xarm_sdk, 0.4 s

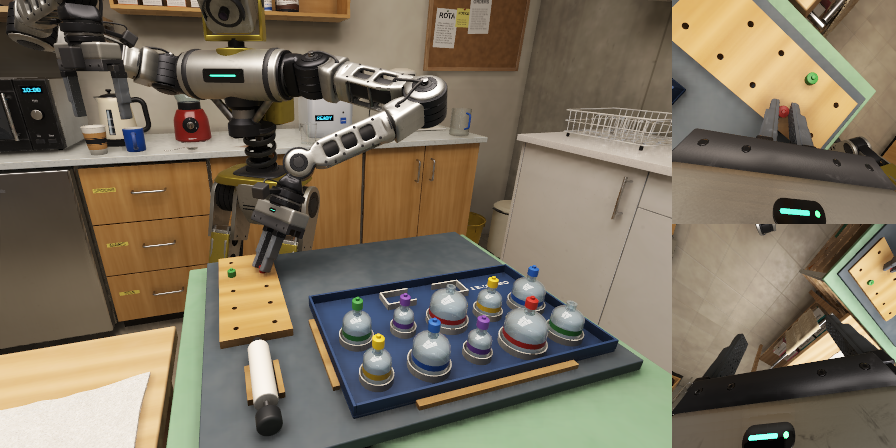R 393 -90 1130, 0 0 -100, 0 100 0, 110. L 395 245 854, 46 -20 -86, -41 -91 0, 14. Base. Camera 956 593 1207, -87 -30 -38, -33 94 0
right.set_servo_cartesian([393.4, -90.0, 1129.8, 180.0, 0.0, 179.9])
right.set_gripper_position(850)
left.set_servo_cartesian([394.9, 244.7, 853.6, -179.8, -30.1, -24.4])
left.set_gripper_position(112)
base.move(0.0, 0.0, 0.0)

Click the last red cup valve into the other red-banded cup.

right.set_servo_cartesian([393.2, -89.9, 1129.9, 180.0, 0.0, 179.9])
left.set_servo_cartesian([396.1, 256.0, 881.2, -179.7, -30.1, -23.4])
left.set_gripper_position(0)
base.move(0.1, 0.1, 0.0)
